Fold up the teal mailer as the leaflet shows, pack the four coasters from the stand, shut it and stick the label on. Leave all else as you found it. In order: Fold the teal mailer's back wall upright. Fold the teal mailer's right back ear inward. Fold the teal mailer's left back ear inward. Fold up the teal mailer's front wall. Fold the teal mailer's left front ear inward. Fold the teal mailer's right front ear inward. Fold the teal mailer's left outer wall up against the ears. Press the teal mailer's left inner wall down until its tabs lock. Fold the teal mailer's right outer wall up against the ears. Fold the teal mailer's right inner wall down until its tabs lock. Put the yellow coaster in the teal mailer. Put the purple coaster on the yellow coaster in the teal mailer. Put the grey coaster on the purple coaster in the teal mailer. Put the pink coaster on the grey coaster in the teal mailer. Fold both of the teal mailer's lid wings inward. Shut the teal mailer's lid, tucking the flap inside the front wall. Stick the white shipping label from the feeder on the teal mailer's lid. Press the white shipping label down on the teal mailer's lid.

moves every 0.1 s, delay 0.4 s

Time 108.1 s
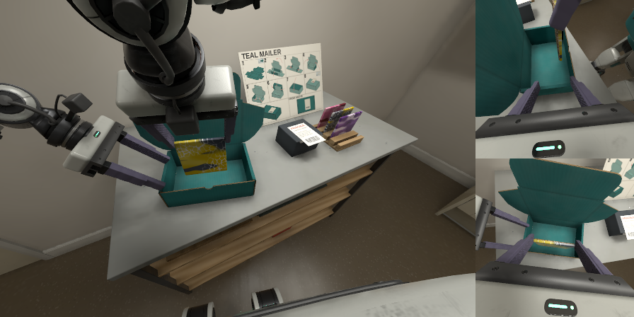C546 R482555319492587549599500517108e561479291 L454582319564576511518500402080e373532246 E490546

R500543500
R501540500
R500533502
R499525506500500500500
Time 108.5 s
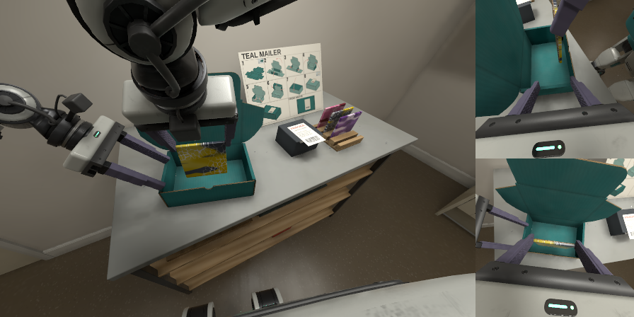C546 R482560319492587549599500516108e560480291 L454583319564576511518500402080e373532246 E490546

R497517517
R496511529
R495513534500500500500
R495519533
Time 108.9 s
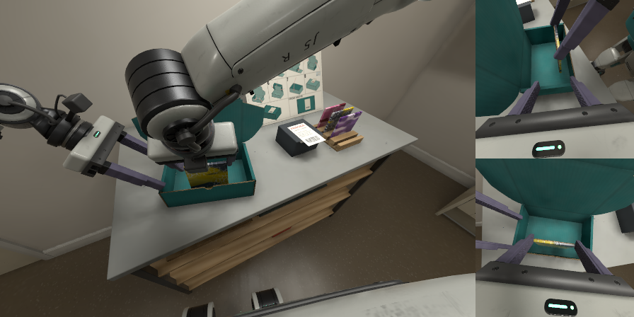C546 R482576320492587549599500517108e555484295 L454582319564576511518500402080e373532246 E490546

R496525529e492516510
R497530525
R497531520
R497533514
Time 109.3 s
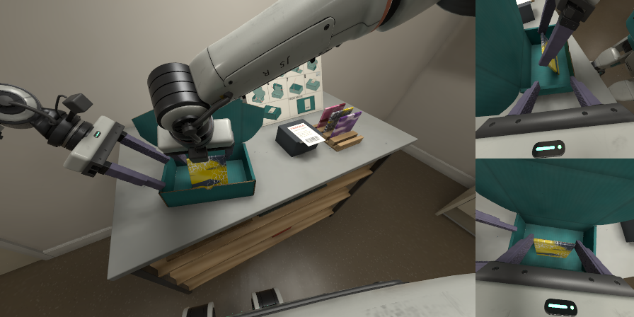C546 R480580332492586550599500517108e554489299 L454583319564576512518500402080e373532246 E490546

R498532509
R500529504500500500514
R500517502
R500506501
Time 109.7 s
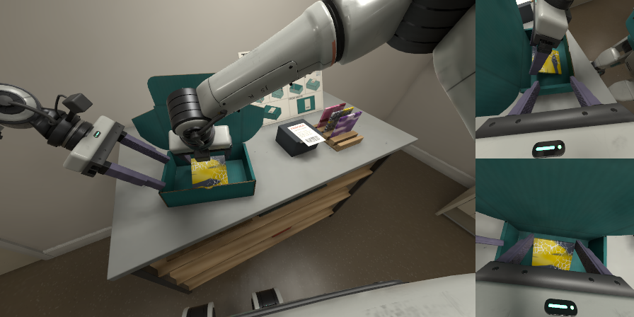C546 R478592341492587549599500516107e550497304 L454583319564576511518500402080e373532246 E490546

hold
hold
hold
R500499500
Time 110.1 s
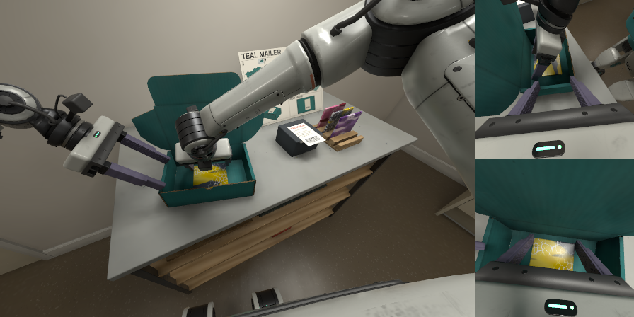C546 R478601343492587549599500516114e547503307 L454583319564576511518500402080e373532246 E490546

R501490495
R502480489
R502476487e506481491
R502476487
R502475486
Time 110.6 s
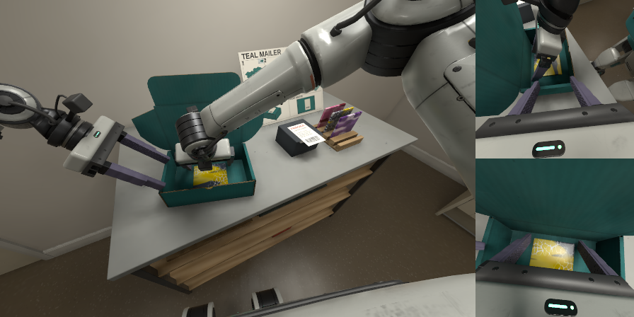C546 R478601343492587549599500516122e547503307 L454583319564576511518500402080e373532246 E490546

R505474486500500500503
R517471489
R530469493
R543471499
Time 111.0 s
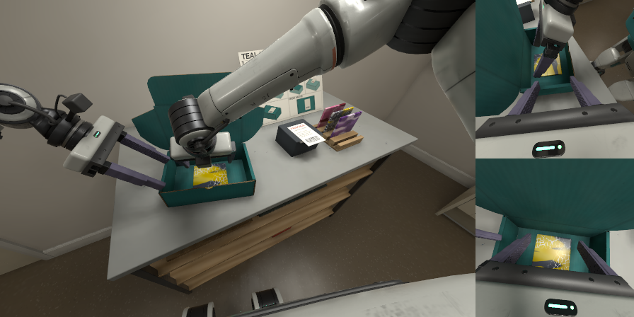C546 R479591338492586550599500516122e550496303 L454583319564576511518500402080e373532246 E490546

R552475505499500499500e557489486
R557481509499499499500e562496484
R559486512499497499500e565504483
R559491514499496499500
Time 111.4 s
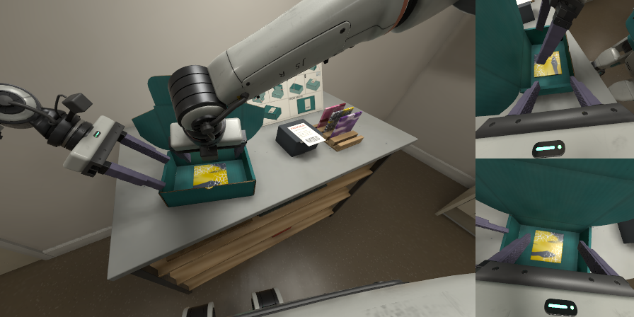C546 R486579332491586550599500517125e560488299 L454583319564576511518500402080e373532246 E490546

R559495516500496499500
R560498517500495499500
R559498517500495499500
R558499519500496499500e549540476
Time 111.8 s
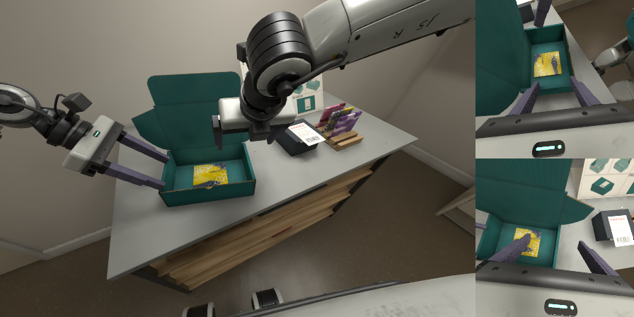C546 R510569336490586549598500519125e587486293 L454582319564576511518500402080e373532246 E490546

R557498522500496499500e540539476
R556500525499496499500e531537479
R554500528500497499500
R554501531500497499500
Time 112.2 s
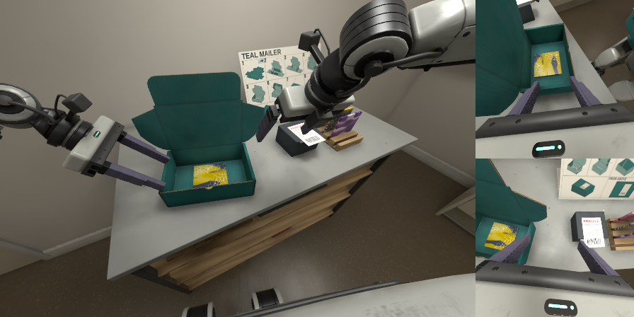C546 R536567342486586548596500527125e614499283 L454582319564576511518500402080e373532246 E490546

R554500531500497499500
R553501531500497500500
R553501531501497500500
R553501531501497499500
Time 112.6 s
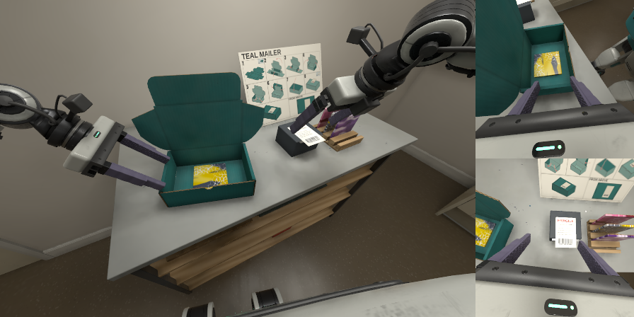C546 R560567353483587547594500533125e629515274 L454583319564576511518500402080e373532246 E490546

R552501530500497499500e496496506
R549506528500497499500
R542509525501498499500
R525508516501499499500
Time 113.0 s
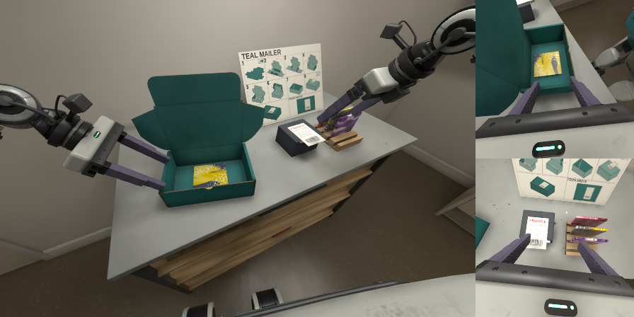C546 R584567366480587546593501538125e632521271 L454583319564576511518500402080e373532246 E490546

R508503507
hold
hold
hold
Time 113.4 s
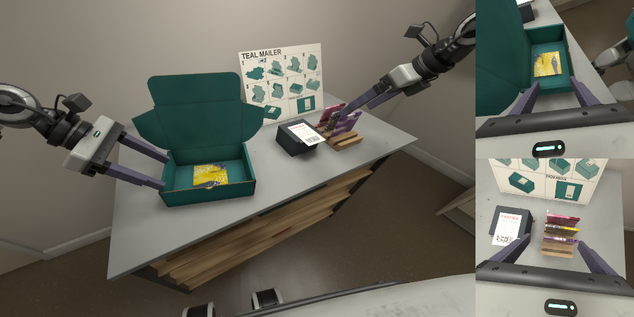C546 R605569378478587545591501542125e630520274 L454582319564576511518500402080e373532246 E490546

hold
R498507504
R497513507
R496516508
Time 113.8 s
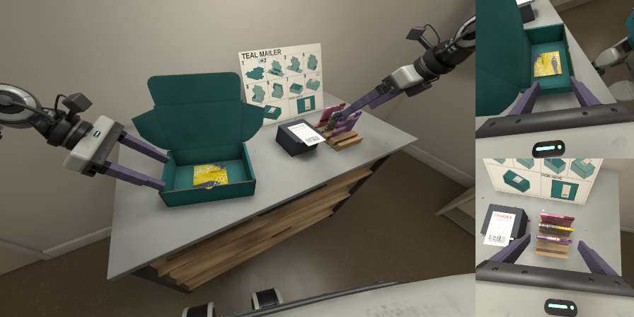C546 R607570380479587545591500542125e629521275 L454582319564576511518500402080e373532246 E490546

R496514508500500500478
R498509505
R499504502
hold
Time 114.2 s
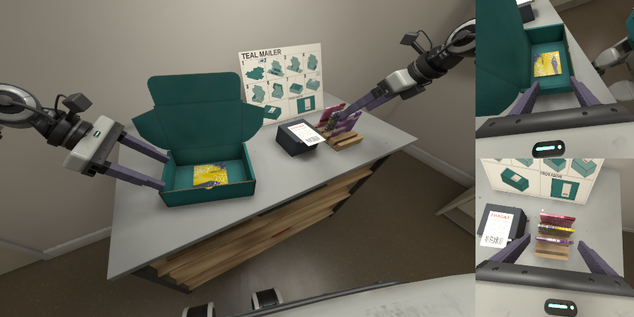C546 R606573381479587545591500542125e629521276 L454582319564576511518500402080e373532246 E490546

hold
hold
R500497500
R500481499
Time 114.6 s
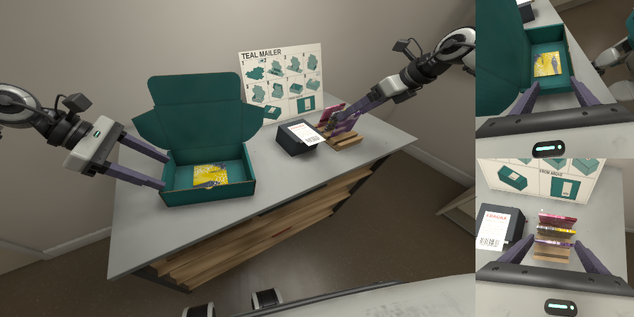C546 R605576383479586546591500542107e628521278 L454582319564576511518500402080e373532246 E490546

R500461497
R500449490
R496450482500501500500e502485491 L499506500
R477467475500502500500
R457486472500503500500
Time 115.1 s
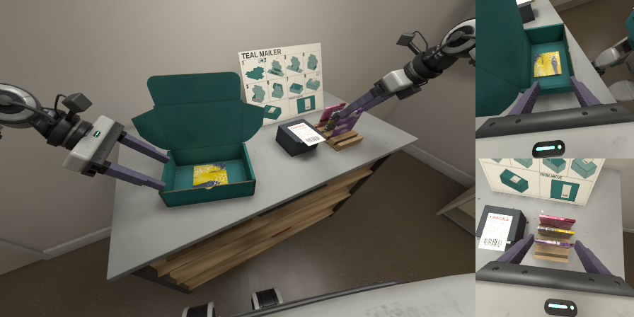C546 R605571382479586546591500542108e628521278 L454582319564576511518500402080e373532246 E490546

R447498471499503500500
R444501471499503500500
R443502471499503501500
R443502471500503501500e495489503
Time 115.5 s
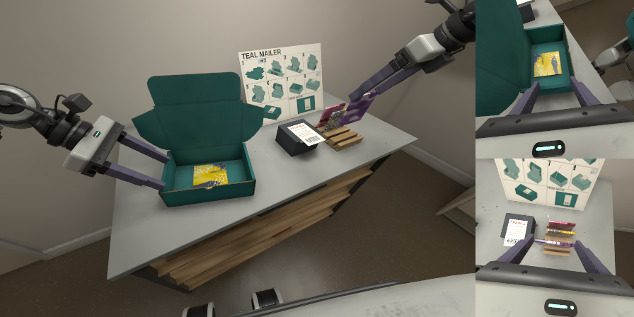C546 R599553374480586546592499540108e629516273 L454582319564576512518500402080e373532246 E490546

R443502472500503501500e492483505
R443501472499503501500
R444502472499503500500
R443502472499503500500
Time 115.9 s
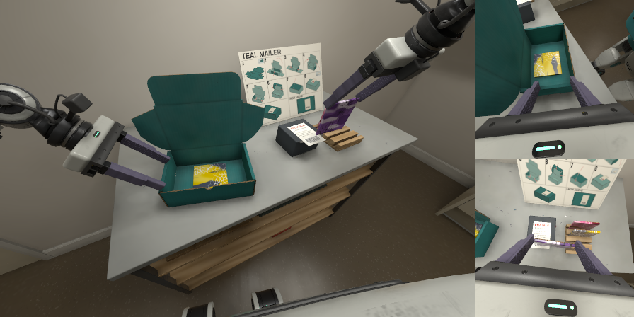C546 R575554360483587547594499535108e630516271 L454582319564576512518500402080e373532246 E490546

R442502474499503501500e470469519
R441501476500503501500e463466519
R441500477500503501500e457467520
R441501477500503500500e451469519
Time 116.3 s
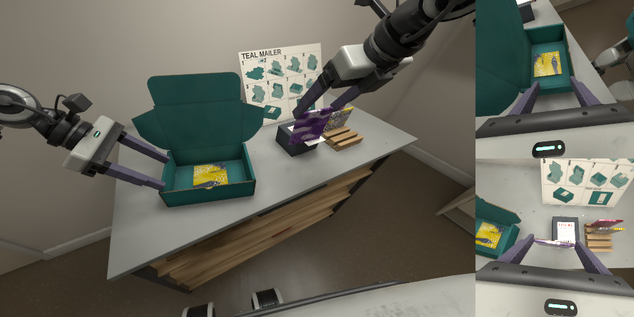C546 R551554348486587548595499530108e625507275 L454582319564576512518500402080e373532246 E490546

R441501478500503500500e446471516
R441500478499503501500e443475513
R441500478499503501500e441479509
R441501478500503501500e438483505
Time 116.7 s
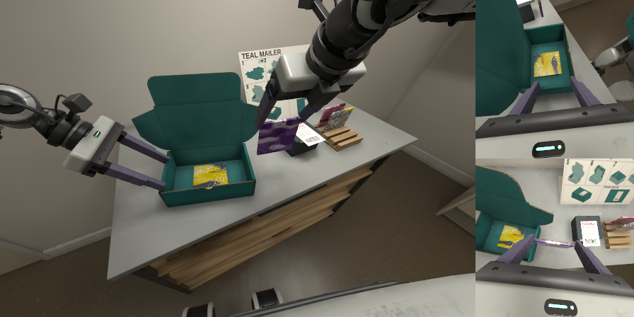C546 R526554337488587549597499525108e609493284 L454583319564576512518500402080e373532246 E490546

R441501478500503501500e438487501
R445500479500502501500
R466500487
R489500496
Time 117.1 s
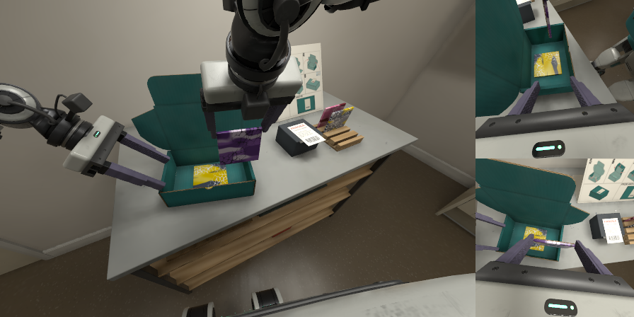C546 R500555327491587549598499519108e583481290 L454582319564576512518500402080e373532246 E490546

R500499501500500501500
hold
hold
R501524502
